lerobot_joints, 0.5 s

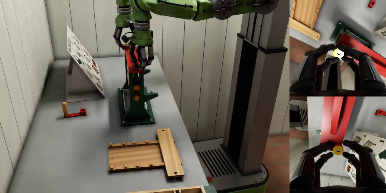R joints -16 21 22 75 106 164 114, 548 -66 261, -1 0 -100, 99 13 -1, 26, tips 18 -21 147, 18 21 147, -18 21 147, -18 -21 147. L joints -1 -11 85 29 135 126 -111, 535 189 263, 3 1 -100, 37 -93 1, 6, tips 20 7 141, 18 -15 146, -18 -3 142, -18 19 147. Torso joints 834. Base. Camera 785 1319 763, -20 -85 -49, -97 23 -1
{"right_j1.pos": -15.6, "right_j2.pos": 20.7, "right_j3.pos": 21.8, "right_j4.pos": 75.1, "right_j5.pos": 105.8, "right_j6.pos": 164.0, "right_j7.pos": 113.8, "right_grip.pos": 21, "right_thumb_x.pos": 18.4, "right_thumb_y.pos": -21.0, "right_thumb_z.pos": 146.7, "right_index_x.pos": 18.4, "right_index_y.pos": 21.2, "right_index_z.pos": 146.9, "right_middle_x.pos": -18.4, "right_middle_y.pos": 21.0, "right_middle_z.pos": 147.2, "right_ring_x.pos": -18.4, "right_ring_y.pos": -20.9, "right_ring_z.pos": 146.6, "left_j1.pos": -1.5, "left_j2.pos": -10.8, "left_j3.pos": 84.7, "left_j4.pos": 28.9, "left_j5.pos": 135.3, "left_j6.pos": 125.7, "left_j7.pos": -110.9, "left_grip.pos": 4, "left_thumb_x.pos": 19.6, "left_thumb_y.pos": 6.7, "left_thumb_z.pos": 141.4, "left_index_x.pos": 18.4, "left_index_y.pos": -14.9, "left_index_z.pos": 145.5, "left_middle_x.pos": -18.4, "left_middle_y.pos": -3.1, "left_middle_z.pos": 141.6, "left_ring_x.pos": -18.4, "left_ring_y.pos": 18.6, "left_ring_z.pos": 147.4, "t1.pos": 834.3, "forward.pos": 0.0, "left.pos": 0.0, "turn_left.pos": 0.0}

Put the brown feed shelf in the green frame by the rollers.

{"right_j1.pos": -15.5, "right_j2.pos": 19.0, "right_j3.pos": 26.2, "right_j4.pos": 72.9, "right_j5.pos": 104.3, "right_j6.pos": 165.5, "right_j7.pos": 112.3, "right_grip.pos": 21, "right_thumb_x.pos": 18.5, "right_thumb_y.pos": -21.5, "right_thumb_z.pos": 146.7, "right_index_x.pos": 18.4, "right_index_y.pos": 21.7, "right_index_z.pos": 146.4, "right_middle_x.pos": -18.4, "right_middle_y.pos": 21.1, "right_middle_z.pos": 147.1, "right_ring_x.pos": -18.4, "right_ring_y.pos": -21.4, "right_ring_z.pos": 146.7, "left_j1.pos": -1.7, "left_j2.pos": -11.1, "left_j3.pos": 85.7, "left_j4.pos": 28.9, "left_j5.pos": 134.6, "left_j6.pos": 126.8, "left_j7.pos": -110.9, "left_grip.pos": 24, "left_thumb_x.pos": 18.9, "left_thumb_y.pos": 23.2, "left_thumb_z.pos": 146.1, "left_index_x.pos": 18.4, "left_index_y.pos": -21.0, "left_index_z.pos": 146.3, "left_middle_x.pos": -18.4, "left_middle_y.pos": -21.6, "left_middle_z.pos": 146.6, "left_ring_x.pos": -18.4, "left_ring_y.pos": 20.1, "left_ring_z.pos": 146.5, "t1.pos": 834.4, "forward.pos": 0.0, "left.pos": 0.0, "turn_left.pos": 0.0}
